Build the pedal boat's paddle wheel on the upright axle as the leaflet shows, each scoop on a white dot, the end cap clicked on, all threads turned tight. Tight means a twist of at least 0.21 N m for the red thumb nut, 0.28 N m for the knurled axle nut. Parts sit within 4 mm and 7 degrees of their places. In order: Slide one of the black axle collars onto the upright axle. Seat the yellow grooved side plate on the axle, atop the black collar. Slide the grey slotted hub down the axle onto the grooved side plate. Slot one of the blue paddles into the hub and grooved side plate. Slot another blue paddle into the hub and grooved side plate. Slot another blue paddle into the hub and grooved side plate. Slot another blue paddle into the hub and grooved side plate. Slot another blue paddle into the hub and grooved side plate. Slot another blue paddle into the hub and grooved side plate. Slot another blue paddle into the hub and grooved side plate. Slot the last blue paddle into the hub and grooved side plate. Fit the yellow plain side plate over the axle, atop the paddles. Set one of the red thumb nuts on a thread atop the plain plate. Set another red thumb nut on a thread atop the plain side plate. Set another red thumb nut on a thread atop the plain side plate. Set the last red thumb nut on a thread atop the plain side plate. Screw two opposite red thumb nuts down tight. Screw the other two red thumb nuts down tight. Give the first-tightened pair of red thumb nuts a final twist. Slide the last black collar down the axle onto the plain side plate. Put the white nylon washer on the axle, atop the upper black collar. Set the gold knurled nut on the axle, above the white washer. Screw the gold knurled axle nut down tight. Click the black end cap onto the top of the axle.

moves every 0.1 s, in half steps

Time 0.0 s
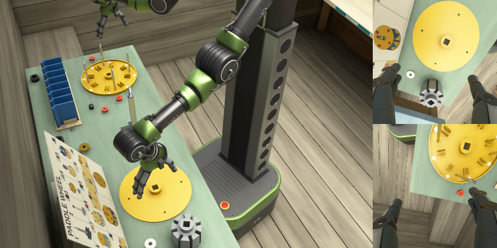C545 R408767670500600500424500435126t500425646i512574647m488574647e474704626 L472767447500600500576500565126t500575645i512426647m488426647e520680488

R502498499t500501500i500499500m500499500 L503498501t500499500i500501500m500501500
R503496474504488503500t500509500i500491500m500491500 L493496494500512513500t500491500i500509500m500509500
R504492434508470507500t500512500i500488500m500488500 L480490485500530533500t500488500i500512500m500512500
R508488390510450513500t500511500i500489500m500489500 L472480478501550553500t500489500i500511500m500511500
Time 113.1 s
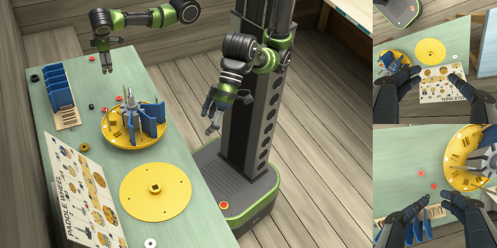C545 R414756581508599486534484407022t500480646i512519646m488519647e494707614 L513710457465594500501500400052t500535645i512466646m488466647e571707534

R467512524531452448500
R483504515520472466500
hold
R502498504503496496500
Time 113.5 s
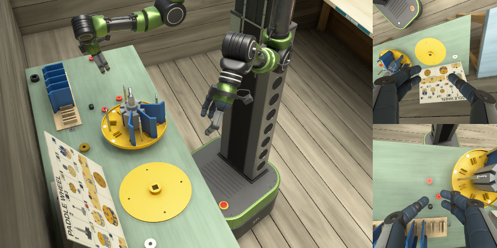C545 R411758584528596500546486412022t500480646i512519646m488519647e481706607 L513710457465594500501500400052t500535645i512466646m488466647e571707534

hold
hold
hold
B502493500
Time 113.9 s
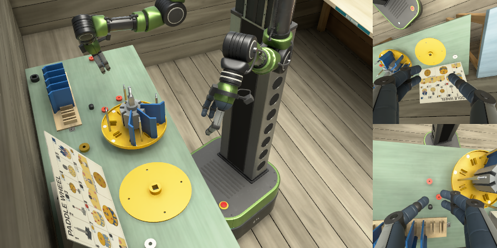C545 R411757584528596500547486413022t500480646i512519646m488519647e481706607 L513710457465594500501500400052t500535645i512466646m488466647e571707534

B505480500
R497500504 B509466500
B512455500
B515447500
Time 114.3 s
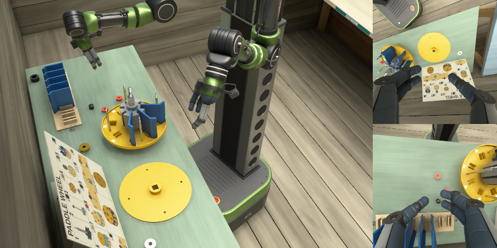C545 R398757593528596500547487413022t500480646i512519646m488519647e470705614 L500710466465594500501500400052t500535645i512466646m488466647e560707541

B516443500
B515443499
B514447499
B512455500
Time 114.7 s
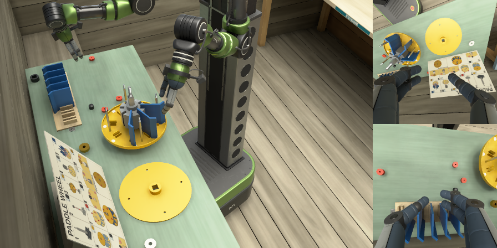C545 R377758607528596499546486413022t500480646i512519646m488519647e450706628 L479710481466594500501500400052t500535645i512466646m488466647e540707555

B509467500
B505481500
hold
hold
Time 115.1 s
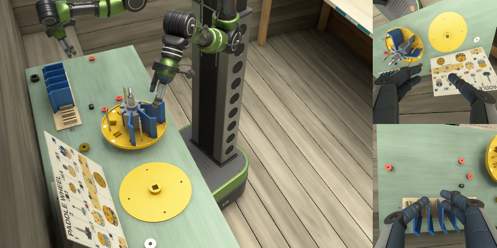C545 R371758611528596499546486413022t500480646i512519646m488519647e442706634 L473710485466594500501500400052t500535645i512466646m488466647e532707561

hold
hold
hold
hold
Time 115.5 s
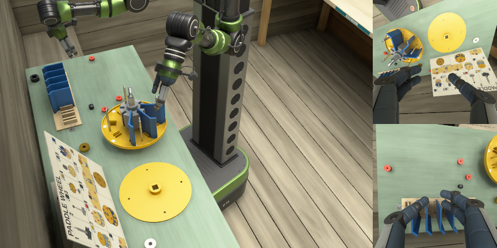C545 R372757611528596500546486412022t500480646i512519646m488519647e442705634 L474710484465594500501500400052t500535645i512466646m488466647e532707560

hold
hold
hold
hold
